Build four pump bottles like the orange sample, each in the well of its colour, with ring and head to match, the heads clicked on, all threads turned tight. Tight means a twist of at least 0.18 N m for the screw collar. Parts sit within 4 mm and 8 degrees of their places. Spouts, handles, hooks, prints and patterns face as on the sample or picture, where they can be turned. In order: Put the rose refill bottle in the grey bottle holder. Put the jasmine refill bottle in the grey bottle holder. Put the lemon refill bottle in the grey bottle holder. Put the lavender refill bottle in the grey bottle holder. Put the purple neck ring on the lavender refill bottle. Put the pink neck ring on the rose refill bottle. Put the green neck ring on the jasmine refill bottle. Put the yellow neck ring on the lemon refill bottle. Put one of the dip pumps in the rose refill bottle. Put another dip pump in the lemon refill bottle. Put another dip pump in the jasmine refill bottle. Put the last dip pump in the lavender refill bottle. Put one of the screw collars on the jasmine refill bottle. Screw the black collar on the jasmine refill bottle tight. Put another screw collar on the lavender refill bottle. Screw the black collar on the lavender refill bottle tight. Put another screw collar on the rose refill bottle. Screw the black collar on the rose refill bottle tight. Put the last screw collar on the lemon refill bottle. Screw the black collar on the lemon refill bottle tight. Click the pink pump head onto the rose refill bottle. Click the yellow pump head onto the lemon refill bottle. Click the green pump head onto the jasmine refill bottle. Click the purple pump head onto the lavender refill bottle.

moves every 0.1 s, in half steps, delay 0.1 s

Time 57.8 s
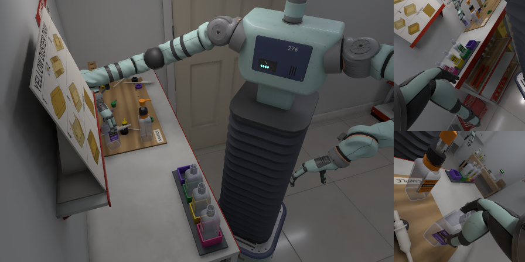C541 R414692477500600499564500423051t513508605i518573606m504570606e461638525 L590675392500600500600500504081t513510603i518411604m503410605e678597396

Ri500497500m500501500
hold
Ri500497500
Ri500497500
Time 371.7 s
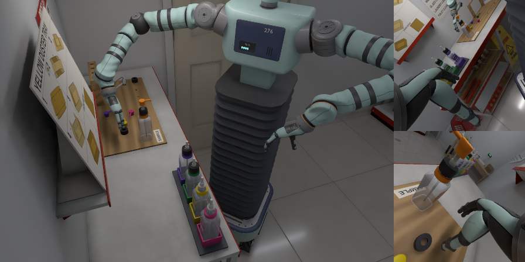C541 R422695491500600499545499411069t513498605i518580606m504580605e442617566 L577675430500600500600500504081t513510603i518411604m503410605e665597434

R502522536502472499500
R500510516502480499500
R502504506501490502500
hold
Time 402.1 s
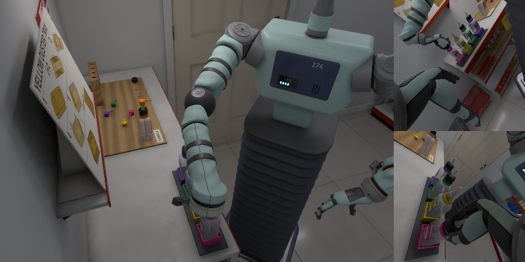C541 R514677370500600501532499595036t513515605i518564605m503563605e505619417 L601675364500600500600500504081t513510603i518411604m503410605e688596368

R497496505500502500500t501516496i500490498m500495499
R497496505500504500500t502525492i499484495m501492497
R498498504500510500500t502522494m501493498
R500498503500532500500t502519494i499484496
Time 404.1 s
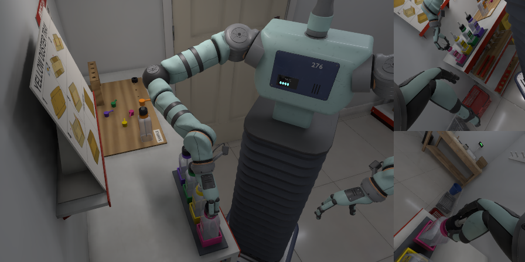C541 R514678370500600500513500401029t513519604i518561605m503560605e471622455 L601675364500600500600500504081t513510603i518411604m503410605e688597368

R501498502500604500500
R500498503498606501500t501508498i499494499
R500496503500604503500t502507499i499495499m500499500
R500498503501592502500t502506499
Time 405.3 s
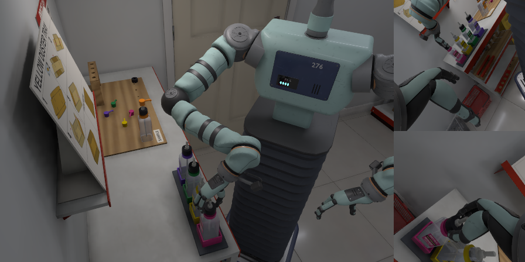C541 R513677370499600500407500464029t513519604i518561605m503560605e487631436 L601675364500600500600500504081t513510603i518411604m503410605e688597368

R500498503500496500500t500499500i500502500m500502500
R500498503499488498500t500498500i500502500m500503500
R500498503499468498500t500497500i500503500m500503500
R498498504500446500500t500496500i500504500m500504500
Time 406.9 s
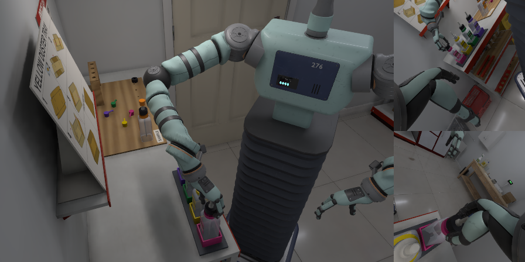C541 R513678371499600501578501437041t512513604i517566605m503566605e472621453 L601675364500600500600500504081t513510603i518411604m503410605e688597368

R504496502499400498500
R503498503500400500500
R503496503500402500500
R501496504501402502500
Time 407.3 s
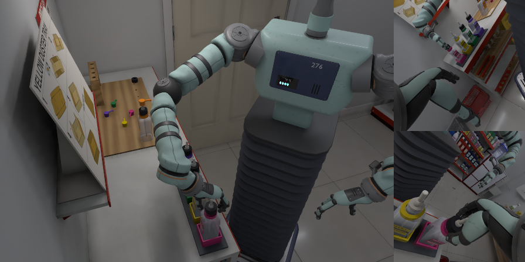C541 R514678370501600500600499509041t512513604i517566605m503566605e481624439 L601675364500600500600500504081t513510603i518411604m503410605e688597368

R501496504500400503500
R501496504500402503500
R500496503500414503500
R498496504500430503500
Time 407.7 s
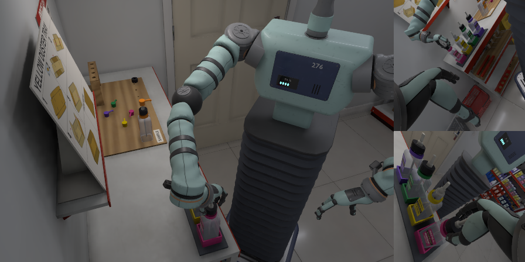C541 R514678370502600500568499573041t512513604i517566605m503566605e496621423 L601675364500600500600500504081t513510603i518411604m503410605e688597368

R498496504500458503500
hold
hold
hold
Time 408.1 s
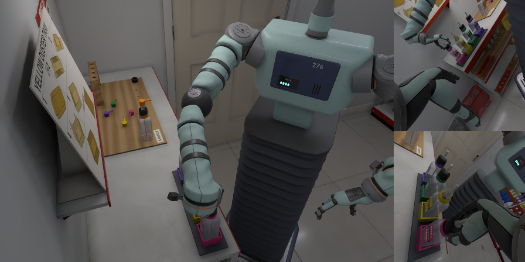C541 R514677370501600500547499588041t512513604i517566605m503566605e503620419 L601675364500600500600500504081t513510603i518411604m503410605e688597368

hold
R501498504t500505500i500495500m500495500
hold
R498498504500502500500t500505500m500495500
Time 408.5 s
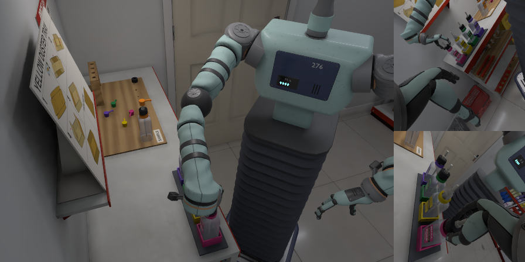C541 R514678371501600500547499588037t513514605i517564605m503564606e503620419 L601675364500600500600500504081t513510603i518411604m503410605e688597368

R498498504t500504500i500498500
R501498504500504500500t501516496i500490498m500495498
R500498503500510500500t502523493i500485496m500493497
R498498504500532500500t501515496i500490497m500496498
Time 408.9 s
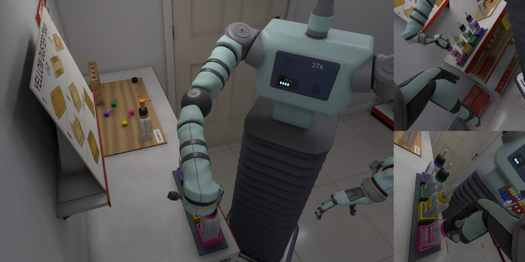C541 R514678371500600501550499587029t512519604i518561605m503560605e503620419 L601675364500600500600500504081t513510603i518411604m503410605e688597368

R498496504498556501500t502515497i499488498m501494499
R501498504500576500500t502514497e445504537
R500498503499590498500
R498498504499598498500t503514497i499490498m500496499
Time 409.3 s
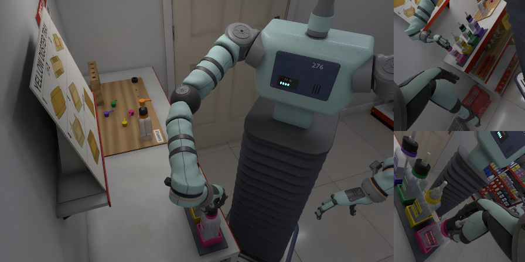C541 R514678370500600501584500555028t512519604i518560605m504559605e495621424 L601675364500600500600500504081t513510603i518411604m503410605e688597368

R498498504499600498500t503511498i500492498m500497499
R498498501499600498500t502508498i500495498m500498499
R498498501499600498500t502506499i500496499m500499500
R500498503499600498500t501504499i499497499
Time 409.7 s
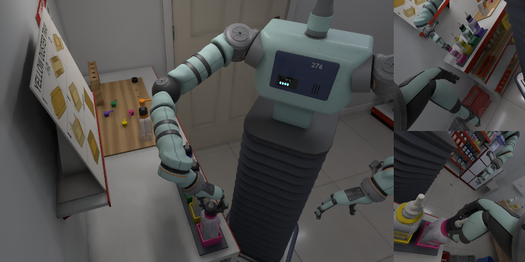C541 R514678370500600500598500481029t512518604i518560605m503559605e480624440 L601675364500600500600500504081t513510603i518411604m503410605e689597369

R500498503500598500500t501505499i499496499m500499500
R500498503500594500500t501507499i499495499
R500498503497590500500t502509498i499493499m500498499
R500498503497584500500t502512498i500492499m500497499
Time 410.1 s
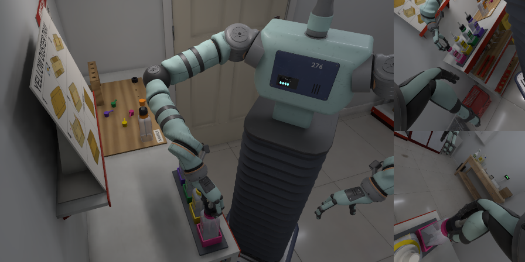C541 R513678370499600501560501420029t512518604i518560605m503560605e471620453 L601675364500600500600500504081t513510603i518411604m503410605e688597368

R503498503499580498500
R501498502499584498500t502511498
R498498501500590500500t502510498i499493498
R498498501500598500500t502507499i499494499m500498500
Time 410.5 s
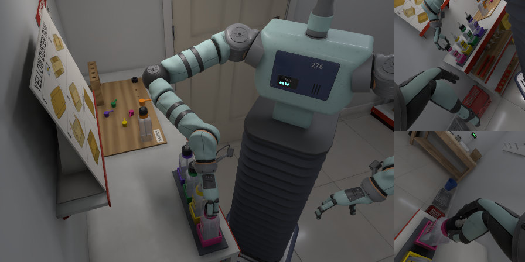C541 R514678370500600500500500400028t513519604i518560605m503559605e471621454 L601675364500600500600500504081t513510603i518411604m503410605e688597368

R500498503498600501500t501506499i499495499
R500498503500600503500t501505499m500499500
R500498503501598502500i499496499
R500498503501586502500t501505499e548508442
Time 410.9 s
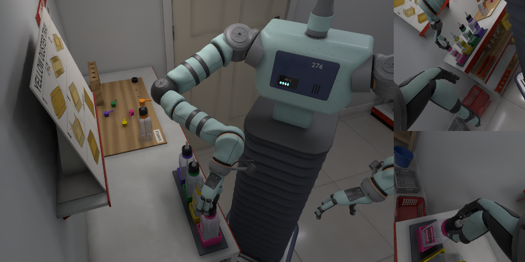C541 R513678371500600500431500427029t513518604i518560605m503559605e478627445 L601675364500600500600500504081t513510603i518411604m503410605e688597368

R500498503501570502500
R500498503501542502500t501508499i500494499
Rt501510498i500493499m500498499
Rt502511498
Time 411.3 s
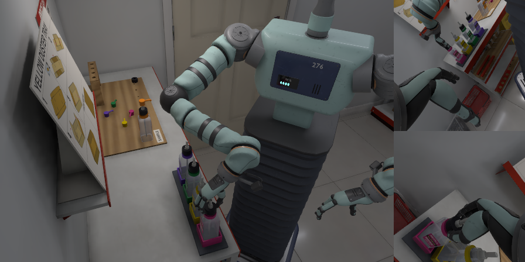C541 R514678370500600500407500463029t513518604i518560605m503559605e486628436 L601675363500600500600500504081t513510603i518411604m503410605e688597368

Rt502510498
Rt502509499
Rt502508499i499494499
Rt501504500i500497500m500499500
Rt500500499i501500500m500500501
R500498503500498500500t500499500i500501500m500501500
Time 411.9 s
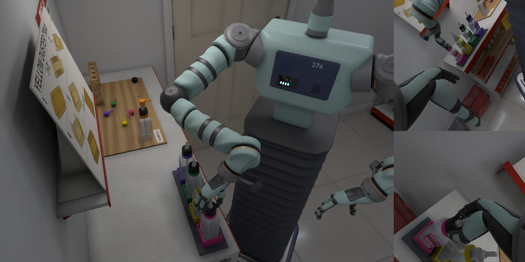C541 R514678370500600500407500462029t513518605i518560605m503559605e486628435 L601675364500600500600500504081t513510603i518411604m503410605e688597368

R500498503500494500500t500499500i500502500m500502500
R498496504499478498500t500498500i499502500m500503499
R498496504499454498500t500497500i500503500m500504500
R500498503500432500500t500496500i500504500m500504500
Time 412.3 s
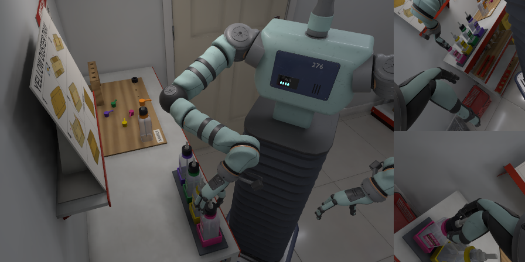C541 R514678370500600500411500455033t513516605i518562606m503561605e485629437 L601675364500600500600500504081t513510603i518411604m503410605e688597368

R500498503500414500500
R500498503499402498500m500502500e451476559
R500498503499398498500
R498496501499398498500
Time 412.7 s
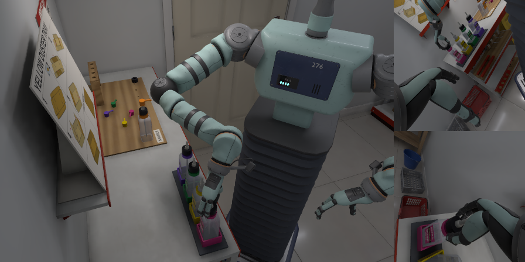C541 R514678370500600500454500411040t513513605i518566606m503565605e476627448 L601675364500600500600500504081t513510603i518411604m503410605e688597368

R498496501499402498500
R500496503500408497500
R501496502500416497500
R500494500499418498500
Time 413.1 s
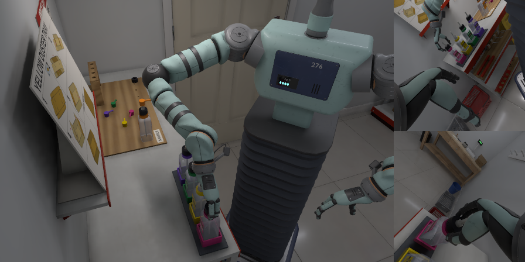C541 R514679371499600501527501404041t513513605i518566606m503566605e470619455 L601675364500600500600500504081t513510603i518411604m503410605e688597368

R500496500500414500500
R500496500500406500500
R501496502500400497500
R503496503500398497500
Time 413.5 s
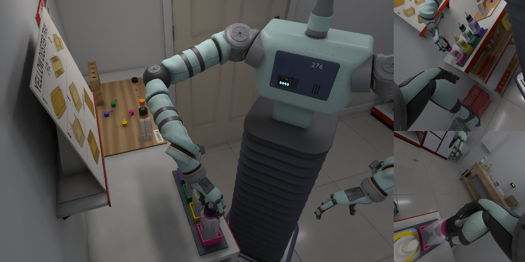C541 R513678370499600500581501441041t513513605i518566606m503566605e472620450 L601675364500600500600500504081t513510603i518411604m503410605e688597368

R503496503500398500500
R503498503500398500500
R503496503498398501500
R501496504500404503500
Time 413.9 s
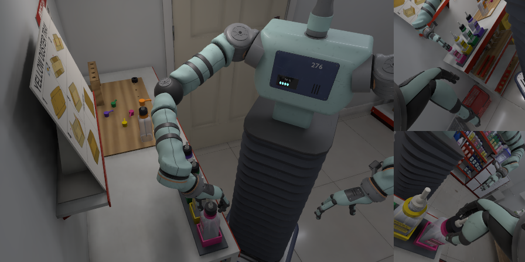C541 R514678370502600500599498516041t513513605i518566606m503566605e484623435 L601675364500600500600500504081t513510603i518411604m503410605e688597368

R501496504500416503500
R501496504500442503500
R498496504501474504500
hold
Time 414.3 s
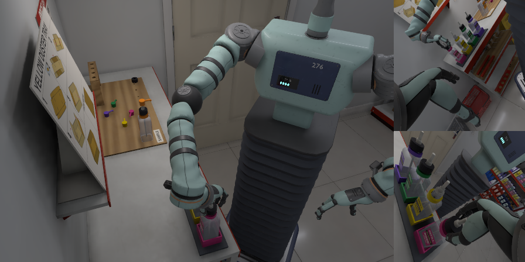C541 R514678370502600500572499569041t513513605i518566606m503566605e497621423 L601675364500600500600500504081t513510603i518411604m503410605e688597368

hold
hold
Rt500506500i500495500m501495500
hold
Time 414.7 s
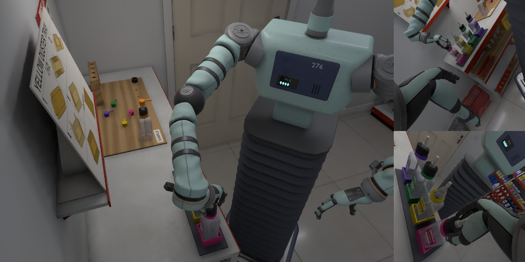C541 R514678371500600501570499571041t513513605i518566606m503566605e498620422 L601675364500600500600500504081t513510603i518411604m503410605e688597368

R500498506i500494500m500495500
R500498506500502500500t500505500i500494500m500495500
R498498504500506500500t500499500i500497500m500495500
R498498504499512498500i500499500m500495500
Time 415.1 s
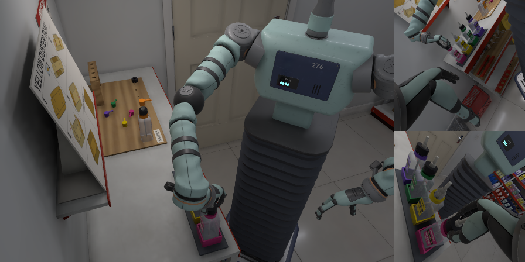C541 R514678371500600501571499571031t513517605i518561606m503560605e497621422 L601675364500600500600500504081t513510603i518411604m503410605e688597368

R498498504499532498500t501506499i499495499m500499500
R498498504500558500500t502520495i499488497m500497498
R498498504500584500500t504531490i499481494m500493497e438506554
R497498503500600500500t504532488i499479493m500491496
